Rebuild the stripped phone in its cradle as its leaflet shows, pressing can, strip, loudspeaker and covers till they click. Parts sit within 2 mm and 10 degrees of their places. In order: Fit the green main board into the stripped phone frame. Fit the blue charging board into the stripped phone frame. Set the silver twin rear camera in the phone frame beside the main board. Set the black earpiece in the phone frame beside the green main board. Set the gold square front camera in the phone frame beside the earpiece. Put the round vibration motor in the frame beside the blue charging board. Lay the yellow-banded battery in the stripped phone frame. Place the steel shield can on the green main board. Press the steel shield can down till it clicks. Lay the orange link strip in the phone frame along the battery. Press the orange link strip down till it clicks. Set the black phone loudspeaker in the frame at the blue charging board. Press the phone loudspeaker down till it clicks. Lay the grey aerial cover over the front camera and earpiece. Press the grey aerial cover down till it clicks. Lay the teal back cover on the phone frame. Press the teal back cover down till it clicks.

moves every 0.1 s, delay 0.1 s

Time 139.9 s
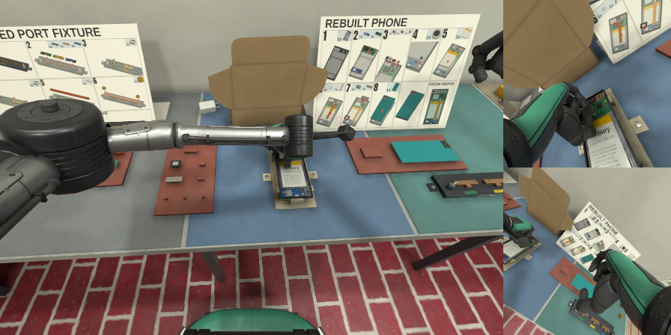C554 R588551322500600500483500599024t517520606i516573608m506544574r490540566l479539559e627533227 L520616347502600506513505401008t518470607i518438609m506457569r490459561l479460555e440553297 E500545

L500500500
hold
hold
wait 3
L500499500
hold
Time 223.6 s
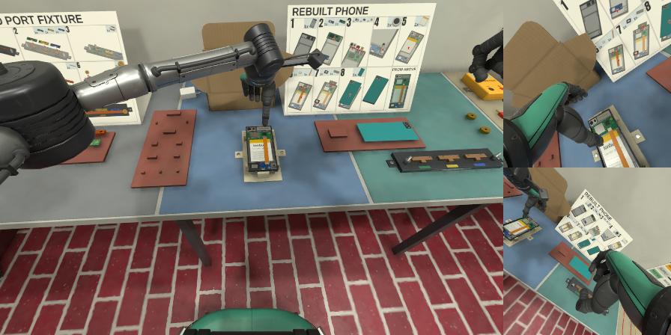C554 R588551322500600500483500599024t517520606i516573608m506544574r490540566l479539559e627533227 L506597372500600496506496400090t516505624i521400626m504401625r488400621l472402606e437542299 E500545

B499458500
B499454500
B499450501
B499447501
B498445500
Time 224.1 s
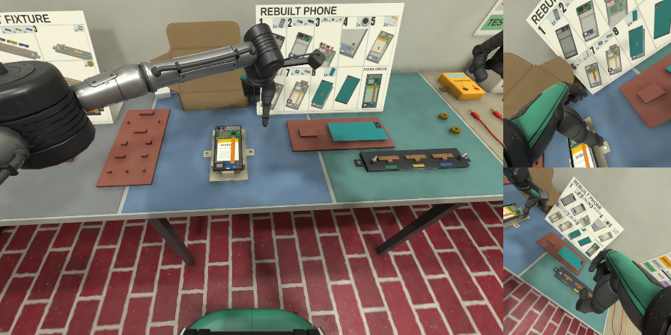C554 R588551322500600500483500599024t517520606i516573608m506544574r490540566l479539559e630533227 L506597372500600496506496400090t516505624i521400626m504401625r488400621l472402606e440542299 E500545

B498444500
B499443501
B499443501
B498444500
B498446500
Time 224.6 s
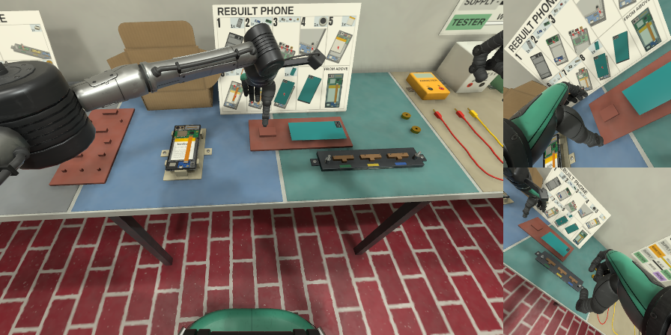C554 R588551322500600500483500599024t517520606i516573608m506544574r490540566l479539559e630533227 L506597372500600496506496400090t516505624i521400626m504401625r488400621l472402606e440542299 E500545

B499448501
B499451501
L499500500 B499455500
B499459500
B499463501
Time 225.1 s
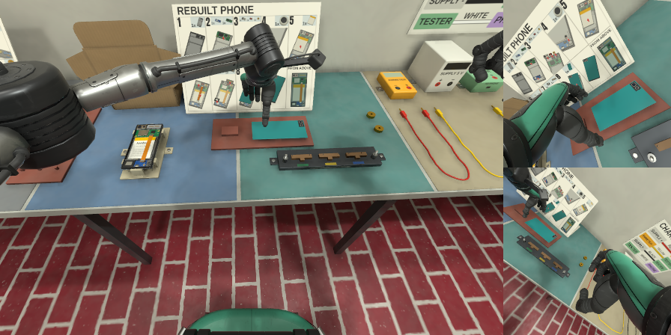C554 R588551322500600500483500599024t517520606i516573608m506544574r490540566l479539559e626533227 L506597371500600496506496400090t516505624i521400626m504401625r488400621l472402606e437542299 E500545

B499469501
B500475500
B500480500
B499486500
B499493500
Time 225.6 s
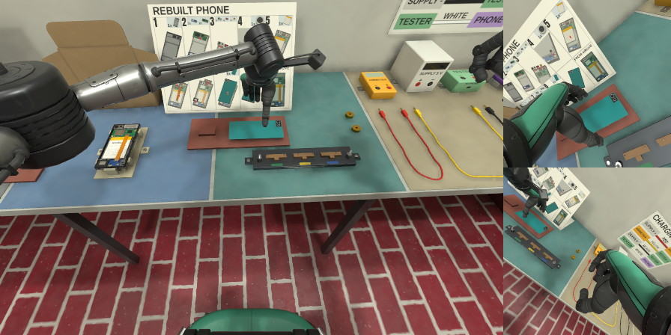C554 R588551322500600500483500599024t517520606i516573608m506544574r490540566l479539559e626533227 L506597371500600496506496400090t516505624i521400626m504401625r488400621l472402606e437542299 E500545

hold
hold
hold
hold
hold
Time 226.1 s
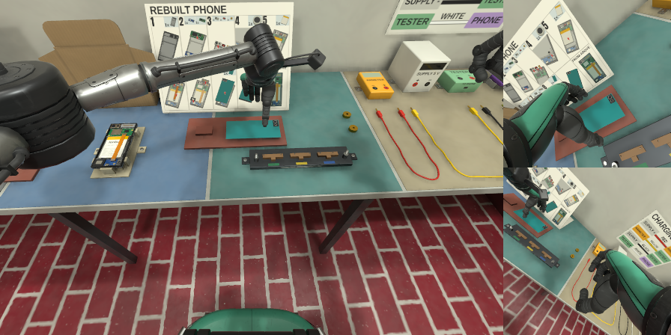C554 R588551322500600500483500599024t517520606i516573608m506544574r490540566l479539559e627533227 L506597371500600496506496400090t516505624i521400626m504401625r488400621l472402606e437542299 E500545

hold
hold
hold
hold
hold
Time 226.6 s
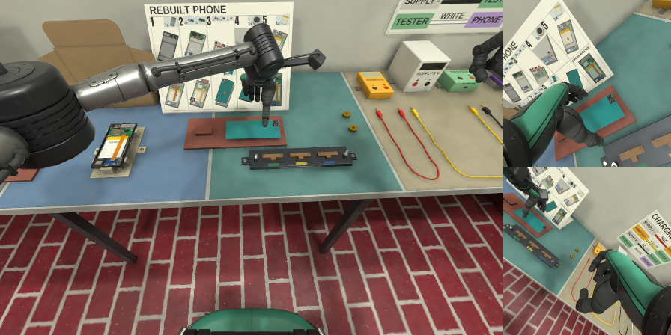C554 R588551322500600500483500599024t517520606i516573608m506544574r490540566l479539559e627533227 L506597371500600496506496400090t516505624i521400626m504401625r488400621l472402606e437542299 E500545

L493510504501501500500
L486521509502501500500
L484529510502501500500
L486530509502501500500
L492526506
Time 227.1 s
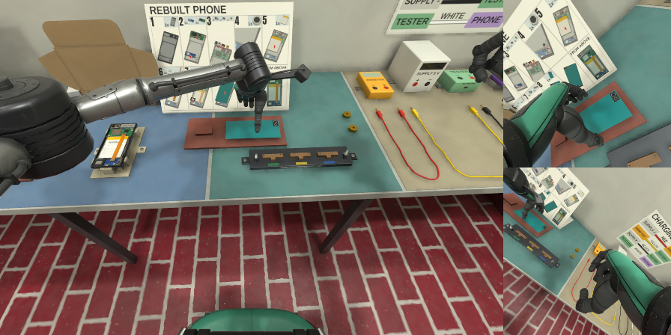C554 R588551322500600500483500599024t517520606i516573608m506544574r490540566l479539559e627533227 L500608376500600499504499400090t516505624i521400626m504401625r488400621l472402606e435547298 E500545

L497520502501500500500
L500511499
hold
L500500500
hold
hold
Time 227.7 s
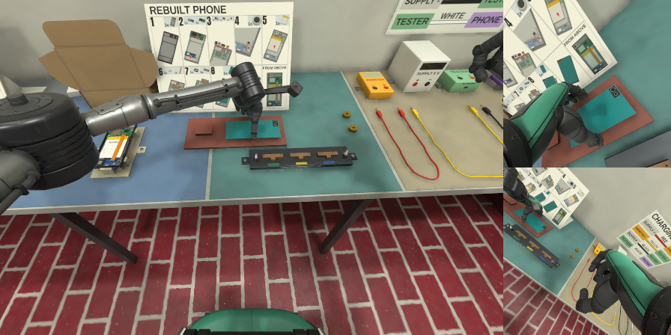C554 R588551322500600500483500599024t517520606i516573608m506544574r490540566l479539559e627533227 L499613376500600500504500400090t516505624i521400626m504401625r488400621l472402606e435550297 E500545

L500502500
L500504500501501500500
L500505500
L499505500
L500505499
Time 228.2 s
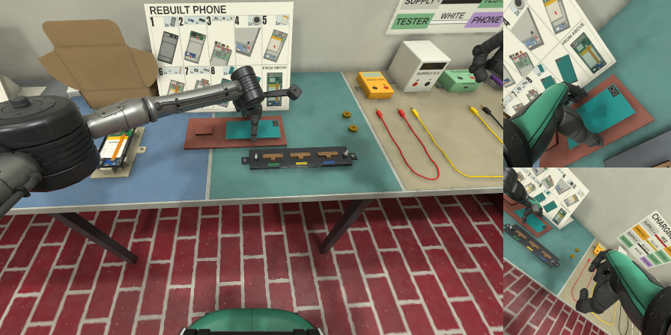C554 R588551322500600500483500599024t517520606i516573608m506544574r490540566l479539559e627533227 L499615376500600500503500400090t516505624i521400626m504401625r488400621l472402606e435551297 E500545

L500505499
L500504500e501498501
L500504500
L500504500
L500504500
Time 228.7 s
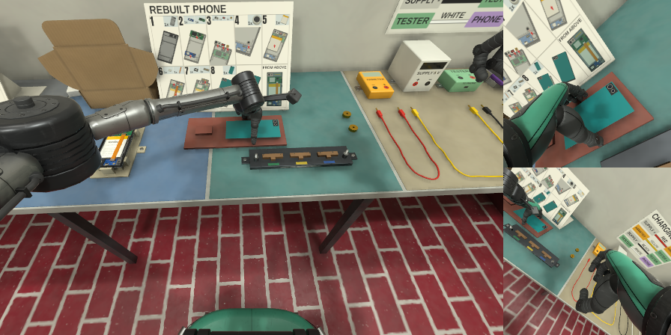C554 R588550322500600500483500599024t517520606i516573608m506544574r490540566l479539559e627533227 L499618376500600501503501400090t516505624i521400626m504401625r488400621l472402606e436551297 E500545

L500500500
hold
hold
hold
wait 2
Lt499498500i500501500m500502501r499502500l500502501
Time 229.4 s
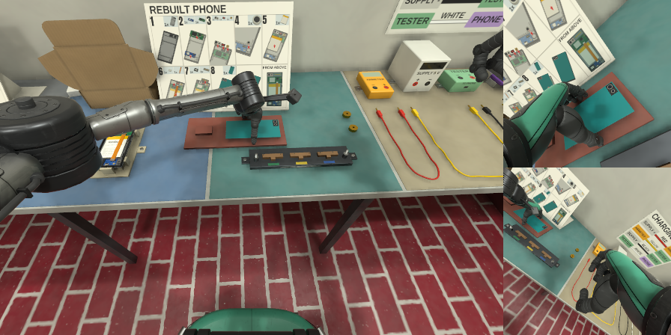C554 R588550322500600500483500599024t517520606i516573608m506544574r490540566l479539559e627533227 L499618376500600501503501400089t515505624i521401626m504401625r488401621l472403606e436551297 E500545

L500501500t499492500i500506500m500508500r499508500l500507503
Lt500488500i500511500m500512500r500512500l500511503
L500501499t500489500i500510500m500512500r500512500l500506502
L500499499t500496500i500509500m500506501r500505500l500504501
L500496499t500501500i500497500m500505500r500499500
L500493500t500496500i500499500m500500499r500501500l500501500
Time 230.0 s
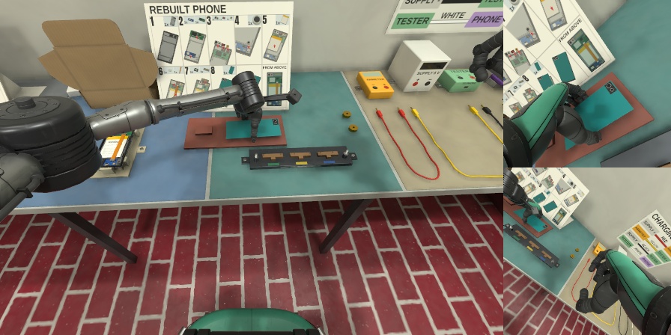C554 R588551322500600500483500599024t517520606i516573608m506544574r490540566l479539559e627533227 L499617376500600501503501400073t515498624i521411626m504410626r487411621l472412609e436551297 E500545

L500490500t500490501i500501500
L500488500t500488500i500505500m500501500
L500488500
L499492500t499491500m500503500
Lt499492500m500503500
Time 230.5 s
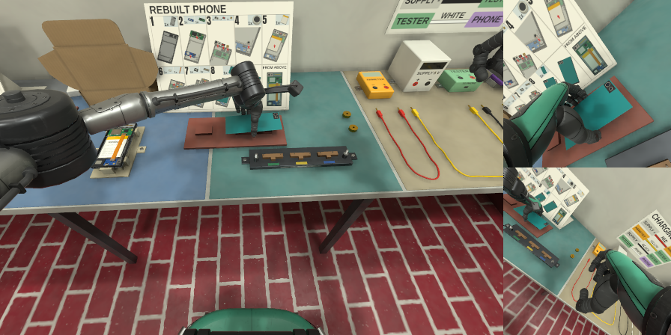C554 R588550322500600500483500599024t517520606i516573608m506544574r490540566l479539559e627533227 L499612376500600500503500400071t516495624i521409626m504409625r487410621l472413609e434549298 E500545

hold
hold
L496487499500497500500
L490474497500492500500
L479467495500486500500e484483501
L468468494500482501500
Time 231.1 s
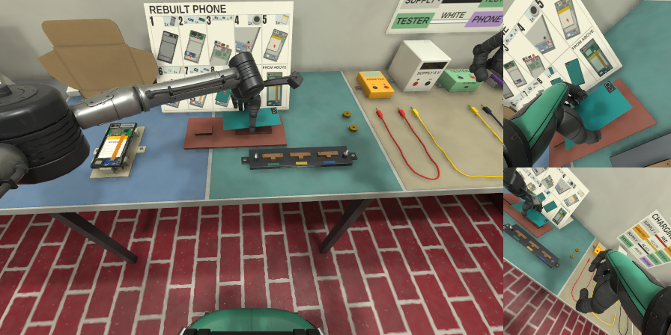C554 R588551322500600500483500599024t517520606i516573608m506544574r490540566l479539559e627533227 L497606376500600501509501400071t516496624i521409626m504410625r487410621l472413609e432547298 E500545

L459477492500479501500
L454488491500477501500
L451496491500477501500
L450499490499478501500e477497492
L449500490499478501500e478497492
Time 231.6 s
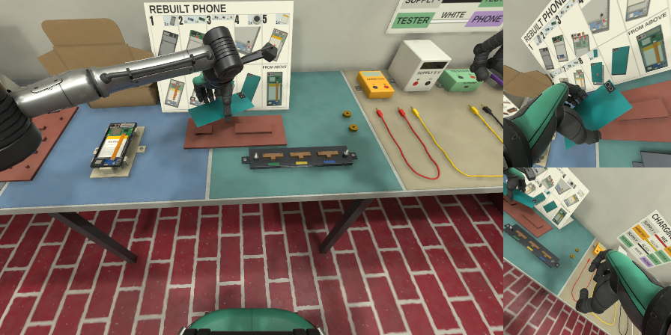C554 R588550322500600500483500599024t517520606i516573608m506544574r490540566l479539559e627533227 L473596371499600501549502413071t515496624i521409626m504410625r487410621l472413609e417542295 E500545

L450500490499478501500e479499491
L450501490499477501500e480500491
L450500491499477501500e482500491
L449501491499478502500e483501490
L450500490500478501500e483500490
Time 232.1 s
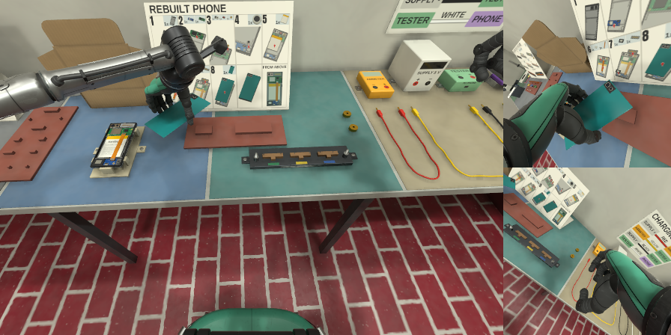C554 R588550322500600500483500599024t517520606i516573608m506544574r490540566l479539559e627533227 L448596366498600500578502438071t515496624i521409626m504410625r487410621l472413609e408542291 E500545

L450500490500478501500e484500490
L450500490499478501500e486500490
L451501491499478501500e488500491
L452503491499479501500e489500492
L459507491499482501500
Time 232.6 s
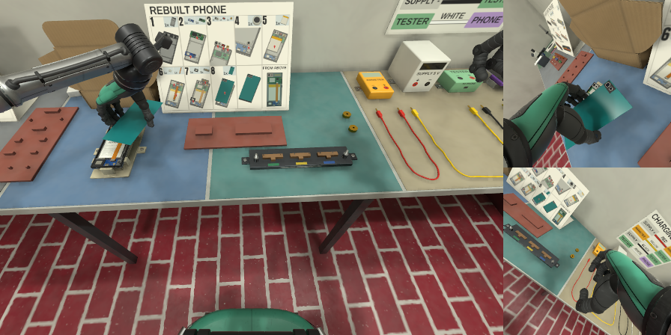C554 R588551322500600500483500599024t517520606i516573608m506544574r490540566l479539559e627533227 L421597361497600499597502475071t515496624i521409626m504410625r487410621l472413609e399542285 E500545

L467509493499485501500
L476511495500489501500
L485511497500493500500t498492500r501502500
L493507498
hold
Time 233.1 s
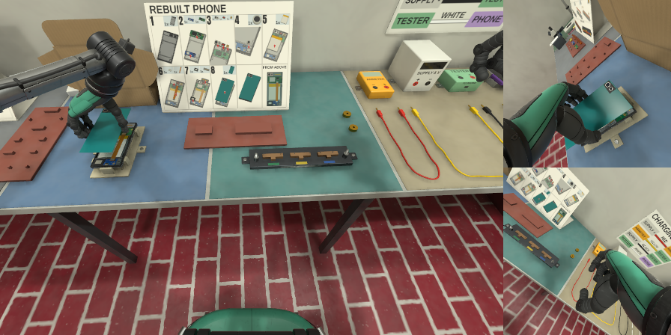C554 R588550322500600500483500599024t517520606i516573608m506544574r490540566l479539559e627533227 L405602358497600497600503500071t515496624i521409626m504410625r487410621l472413609e396544282 E500545

L500500500
hold
L500500500
L499507501500500501500
L498514502t500491500
L499514502
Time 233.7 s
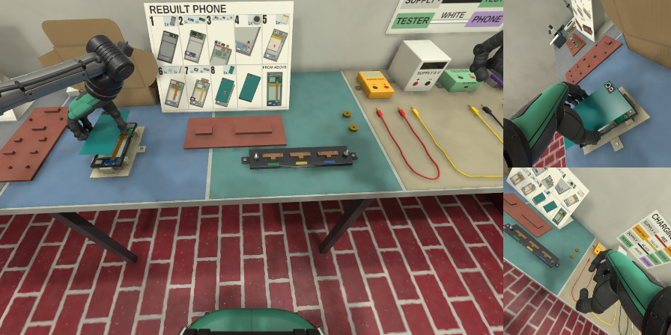C554 R588550322500600500483500599024t517520606i516573608m506544574r490540566l479539559e627533227 L404604358497600497600503500071t514496624i521410626m504410625r488410621l472413609e397545282 E500545

L500510500
L500506499
hold
Lt501492500r500502500
hold
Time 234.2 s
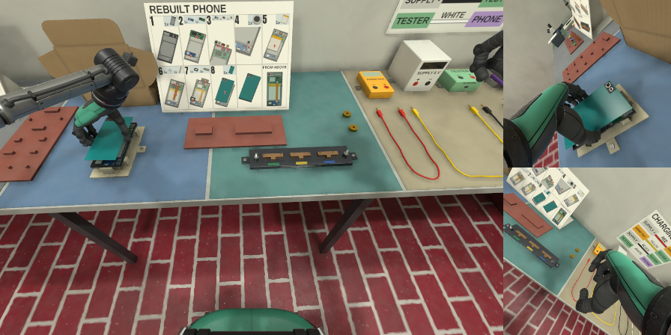C554 R588550322500600500483500599024t517520606i516573608m506544574r490540566l479539559e627533227 L404609358496600496600504500071t514496624i521410626m504410625r488410621l472413609e398547283 E500545

hold
L501502501500499500500
L501504501500498500500
L501504500
L501504500
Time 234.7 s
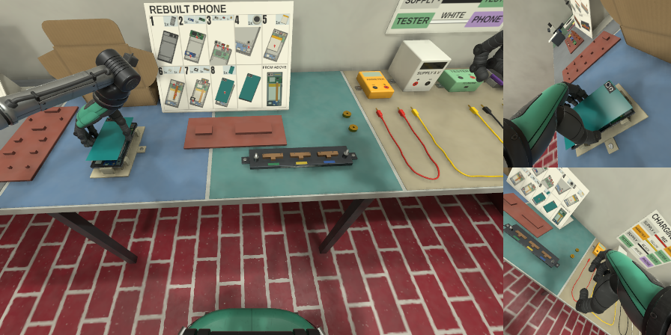C554 R588550322500600500483500599024t517520606i516573608m506544574r490540566l479539559e627533227 L404609358496600496600504502071t515496624i521410626m504410625r488410621l472413609e398547283 E500545

L501504500
L500504500
L500504500
L500505500
L499504499
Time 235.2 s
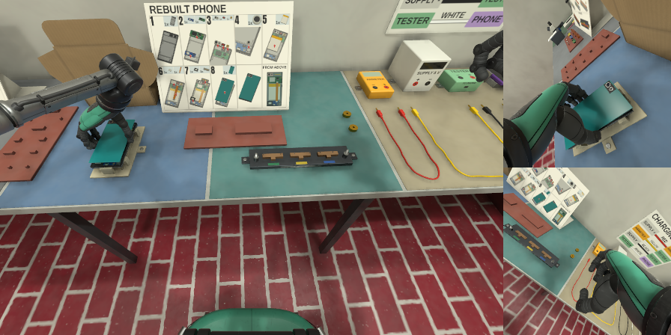C554 R588550322500600500483500599024t517520606i516573608m506544574r490540566l479539559e627533227 L404612358496600496600504502071t515496624i521410626m504410625r488410621l472413609e399548283 E500545

L499504499
L500499500
hold
hold
hold
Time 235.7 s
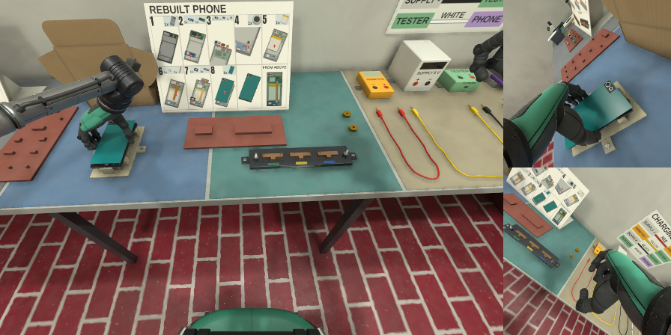C554 R588550322500600500483500599024t517520606i516573608m506544574r490540566l479539559e627533227 L404612358496600496600504502071t516496624i521409626m504410625r488410621l472413609e399548283 E500545

hold
L500500500
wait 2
L500499500
hold
Lt500495500i500502500m501501500
Lt500499500i500501500m500501500r500501500
Lt500501500i500499500m500499500r500499500l500499500
Lt500501500i500498500m500498500r500498500
Lt500502500i500497500m500497500r500497500l500498500
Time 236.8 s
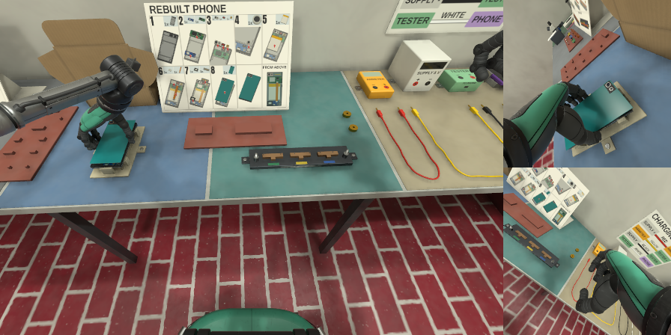C554 R588550322500600500483500599024t517520606i516573608m506544574r490540566l479539559e627533227 L404612359496600496600504502074t516497624i521409625m504409625r488410621l472412609e399548283 E500545

Lt500502500i500497500m500497500r500497500l501500500
Lt500508500i500493500m500493500r500493500l500492497
Lr500493500l500490496
Li500497500l500492497
Ll500496498
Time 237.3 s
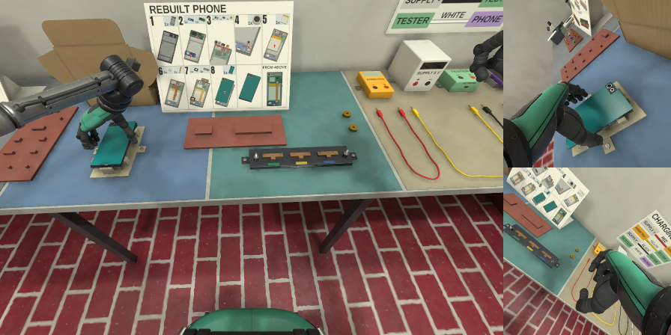C554 R588550322500600500483500599024t517520606i516573608m506544574r490540566l479539559e627533227 L404612359496600496600504502089t515505624i521400625m504402625r488401621l472403606e399548283 E500545

L500498500
L500494500
L500490498
L500488493
L500489491
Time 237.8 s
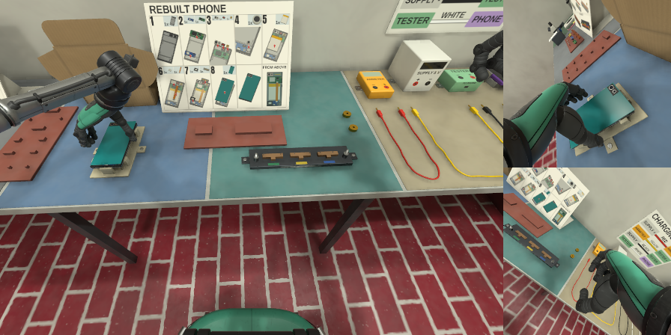C554 R588550322500600500483500599024t517520606i516573608m506544574r490540566l479539559e627533227 L404609358496600496600504502090t515506624i521401626m504401625r488400621l473403606e398548283 E500545

L500494494
hold
hold
L504493501500503499500
L509486500500507498500
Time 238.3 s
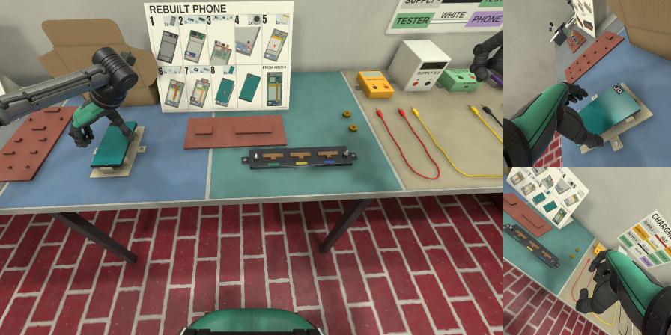C554 R588550322500600500483500599024t517520606i516573608m506544574r490540566l479539559e627533227 L404607356496600496600504502090t515506624i521401626m504401625r488400621l473403606e396547281 E500545

L515488499501513496500
L520495498501518494500
L520501498501517494500
L517505498500514495500
L511508499500510497500
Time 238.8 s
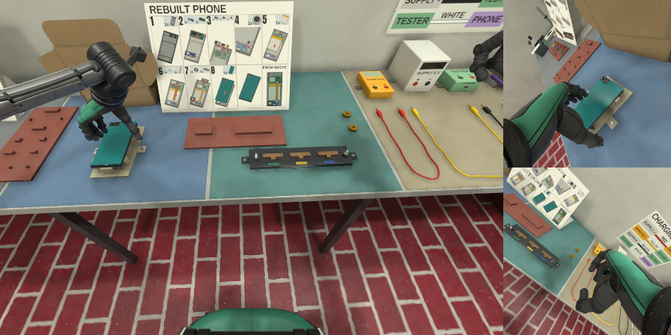C554 R588550322500600500483500599024t517520606i516573608m506544574r490540566l479539559e627533227 L414604356504600498597496475090t515506624i521401626m504401625r488400621l473403606e392545278 E500545

L507510499500506498500
L503507499
hold
hold
L500500500
L500502500e499497500
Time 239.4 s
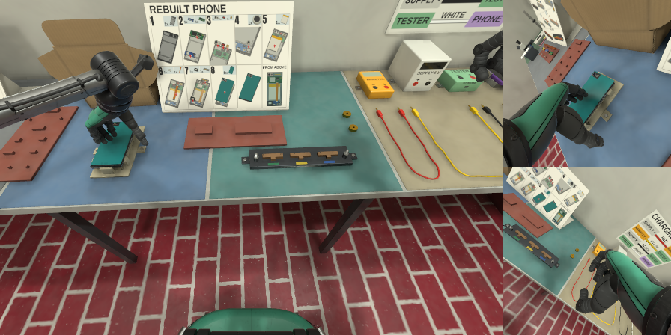C554 R588550322500600500483500599024t517520606i516573608m506544574r490540566l479539559e627533227 L416607355506600497594493468090t515506624i521401626m504401625r488400621l473403606e391546277 E500545

L500504499501500499500
L500504500
L499504500
L500503499
L500503499
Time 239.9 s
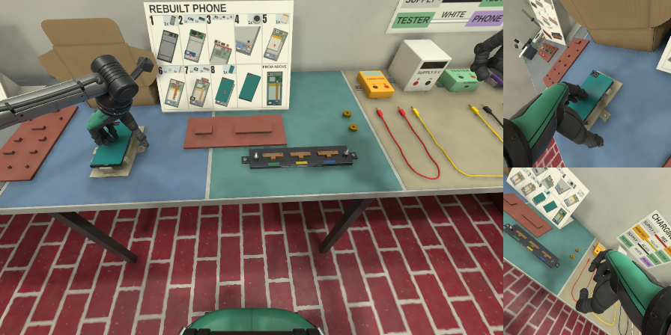C554 R588550322500600500483500599024t517520606i516573608m506544574r490540566l479539559e627533227 L416609355507600498594493468090t515506624i521401626m504401625r488400621l473403606e391546276 E500545

L500503500
L500500500
hold
hold
hold
hold
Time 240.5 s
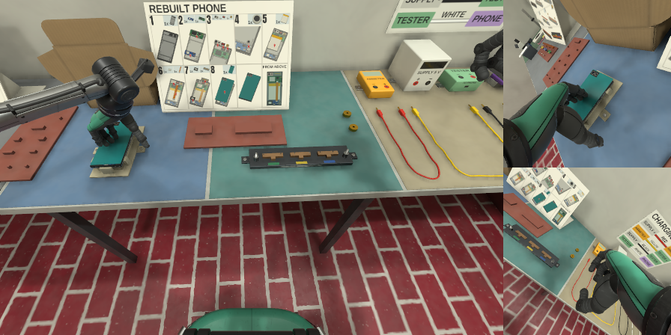C554 R588550322500600500483500599024t517520606i516573608m506544574r490540566l479539559e627533227 L416609355507600498594493468090t515506624i521401626m504401625r488400621l473403606e391546276 E500545

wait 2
L500500500
L500501500
L500502499
hold
L500501498
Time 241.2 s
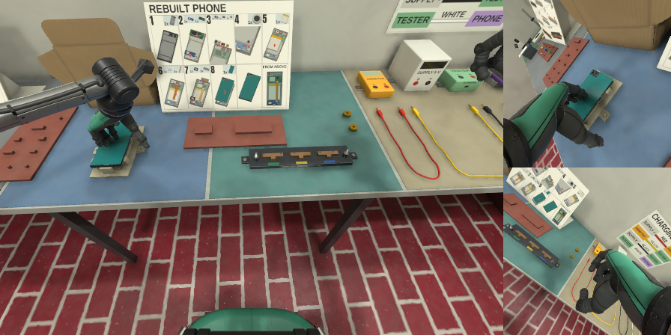C554 R588550322500600500483500599024t517520606i516573608m506544574r490540566l479539559e627533227 L416610355507600498594493468090t515506624i521401626m504401625r488400621l473403606e391546276 E500545

L500501497
hold
Lm499501501
L500499500
L500497500
L500495500
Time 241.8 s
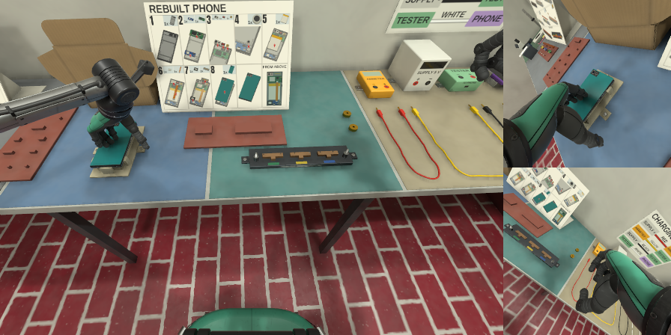C554 R588550322500600500483500599024t517520606i516573608m506544574r490540566l479539559e627533227 L416609354507600498594493468090t515506624i521401626m504401625r488400621l473403606e390546276 E500545

L499493500
L500493500
L499494500
L481501500
L457510501499500500500
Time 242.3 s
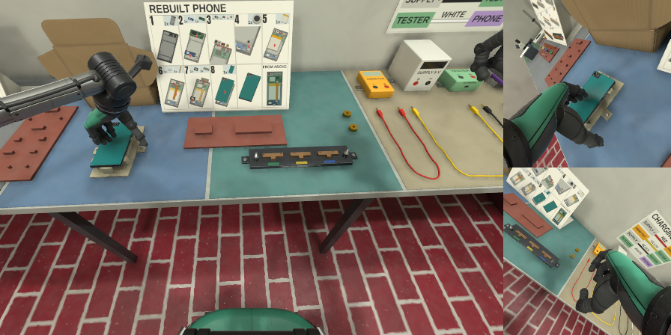C554 R588550322500600500483500599024t517520606i516573608m506544574r490540566l479539559e627533227 L416607354507600498594493468090t515506624i521401626m504401626r488400621l473403606e390545276 E500545

L460510501
L482504501
hold
hold
hold
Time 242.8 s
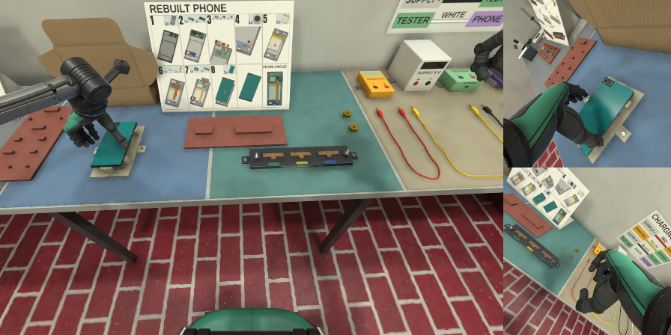C554 R588550322500600500483500599024t517520606i516573608m506544574r490540566l479539559e627533227 L403610355507600497594492468090t515506624i521401626m504401626r488400621l473403606e386546271 E500545

hold
L504489500
L510479500
L523483500e505494508
L532495499501500501500
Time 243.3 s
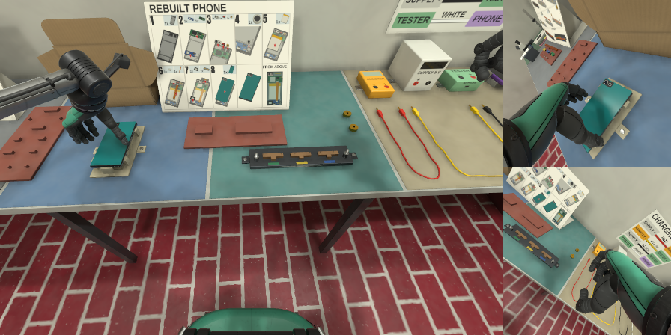C554 R588550322500600500483500599024t517520606i516573608m506544574r490540566l479539559e627533227 L406604355507600498594493468090t515506624i521401626m504401626r488400621l473403606e387544273 E500545

L527506499
L515511500
L506508500
hold
hold
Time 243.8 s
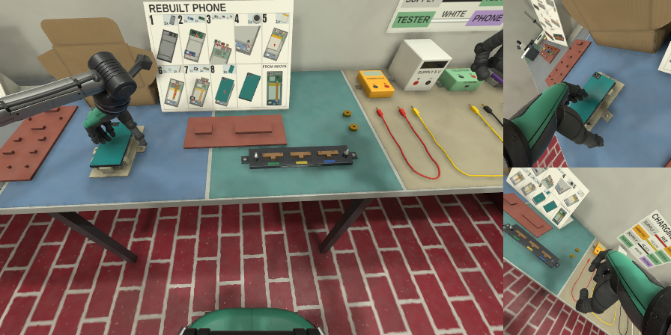C554 R588550322500600500483500599024t517520606i516573608m506544574r490540566l479539559e627533227 L416607354506600498595494468090t515506624i521401626m504401626r488400621l473403606e390546276 E500545

hold
L500501500
L500504499499500499500
L500505499
L500504500
L500503500
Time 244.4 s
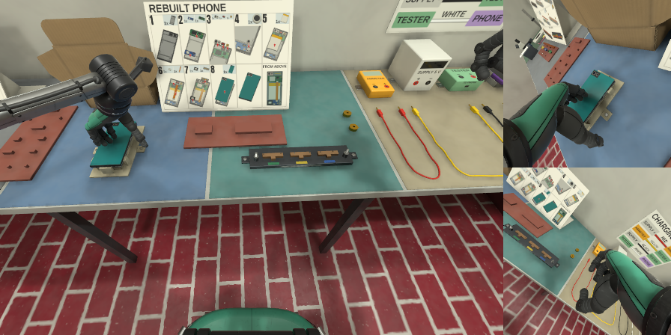C554 R588550322500600500483500599024t517520606i516573608m506544574r490540566l479539559e627533227 L416609354507600497594493468090t515506624i521401626m504401626r488400621l473403606e391546276 E500545

L500502500
L500503500
L500504499
L500499500m501499500
L500499500
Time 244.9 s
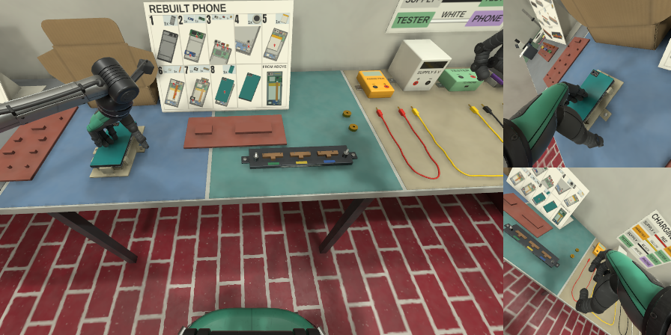C554 R588550322500600500483500599024t517520606i516573608m506544574r490540566l479539559e627533227 L416609355506600498595493468090t515506624i521401626m503401625r488400621l473403606e391547276 E500545

hold
hold
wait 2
L500500500
L500502500
L500503499
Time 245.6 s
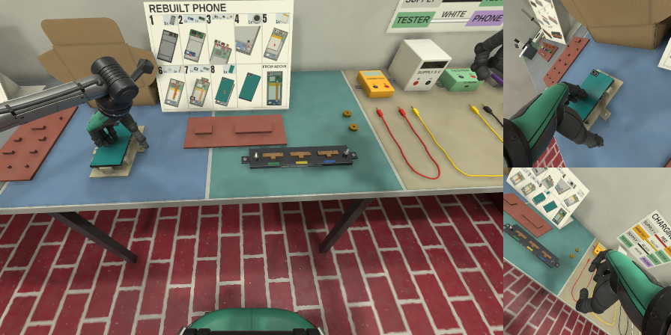C554 R588550322500600500483500599024t517520606i516573608m506544574r490540566l479539559e627533227 L416609354507600497594493468090t515506624i521401626m504401626r488400621l473403606e391547276 E500545

hold
L500502498m499501500
L500502498m499501500
hold
L500502498
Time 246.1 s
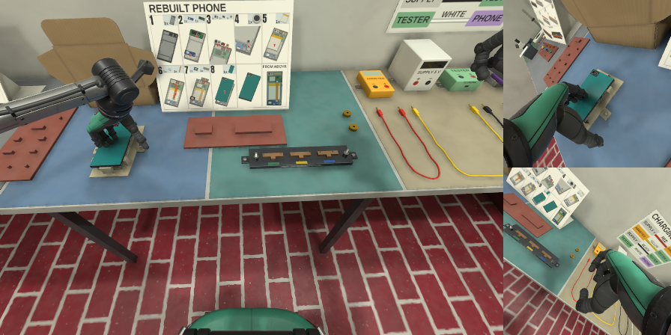C554 R588550322500600500483500599024t517520606i516573608m506544574r490540566l479539559e627533227 L416609354506600498594493468090t515506624i521401626m504401625r488400621l473403606e390547276 E500545

L500501498
L499499499
L499496500
L500494500
L500494500
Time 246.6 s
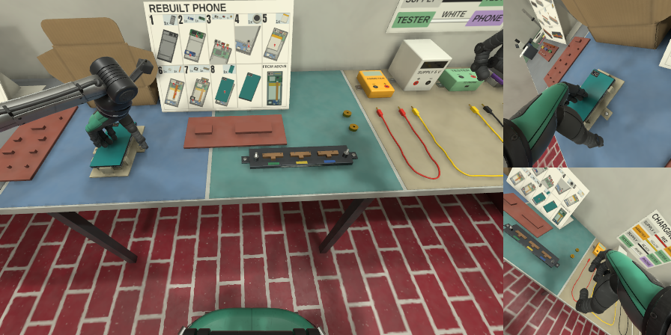C554 R588550322500600500483500599024t517520606i516573608m506544574r490540566l479539559e627533227 L416609354507600497594493468090t515506624i521401626m504401625r488400621l473403606e390547276 E500545

L500494500
L491497501
L467505502
L456510502
L472507501
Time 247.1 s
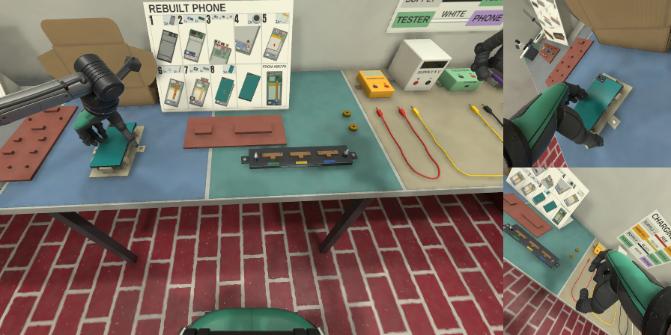C554 R588550322500600500483500599024t517520606i516573608m506544574r490540566l479539559e627533227 L407608354507600497595493468090t515506624i521401626m504401625r488400621l473403606e388546273 E500545

hold
hold
L501499500
hold
L500499500
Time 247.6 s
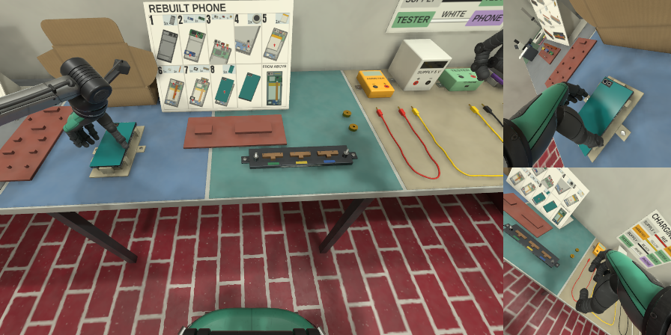C554 R588550322500600500483500599024t517520606i516573608m506544574r490540566l479539559e627533227 L403610354507600497594493468090t515506624i521401626m504401625r488400621l473403606e386546271 E500545

L503490500
L509480500
L520483499500500501500e504494507
L531494498e509498511
L528504499
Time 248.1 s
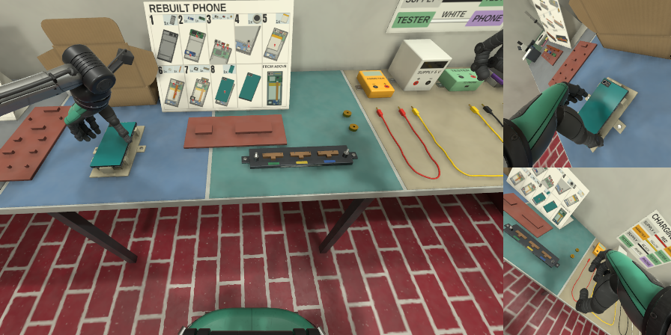C554 R588550322500600500483500599024t517520606i516573608m506544574r490540566l479539559e627533227 L409604354506600498594493468090t515506624i521401626m504401625r488400621l473403606e387544273 E500545

L517511499500499500500
L508510499
hold
L500500500
hold
hold
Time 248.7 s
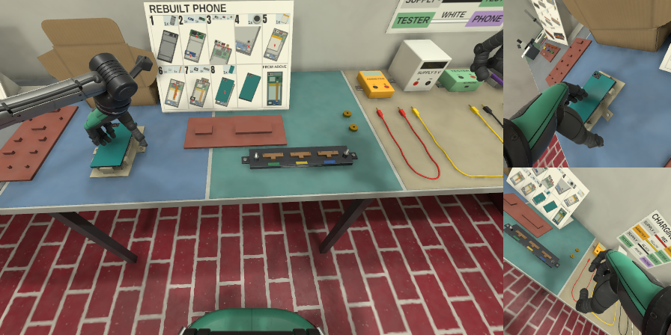C554 R588550322500600500483500599024t517520606i516573608m506544574r490540566l479539559e627533227 L416607354506600498595493469090t515506624i521401626m504401625r488400621l473403606e390546276 E500545

L500501499500501500500
L500503499
L500504499
L501504500
L501504500
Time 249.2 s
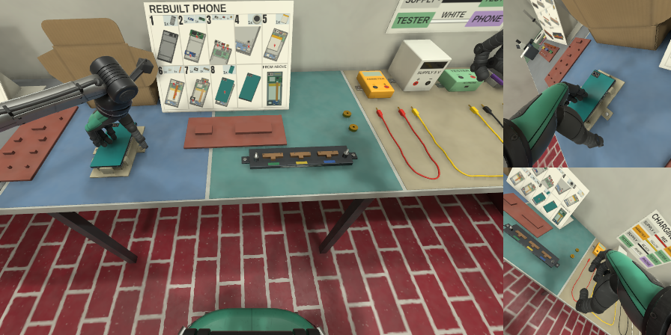C554 R588550322500600500483500599024t517520606i516573608m506544574r490540566l479539559e627533227 L416609354506600498594493468090t515506624i521401626m504401625r488400621l473403606e390547276 E500545

L500503500
L499503499
L500503499
L500499500
L500499500
